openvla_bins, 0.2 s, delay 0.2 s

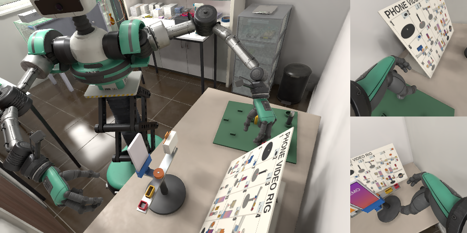R -227 205 574, 79 23 57, 33 62 -71, 72, tips 14 3 124, 24 90 126, 6 91 125, -10 40 66, -21 39 60. L 291 66 760, -23 81 55, -38 -59 71, 50, tips 15 -14 125, 24 -79 126, 6 -79 125, -10 -40 66, -21 -39 59. Base. Camera 721, -12 -73 -68

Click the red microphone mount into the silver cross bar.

128 128 128 128 128 128 192 128 128 128 128 128 128 128 128 128 128 128 128 128 128 128 144 132 136 123 107 111 132 128 128 128 128 128 128 128 128 128 128 128 128 128 128 128 128 128 128
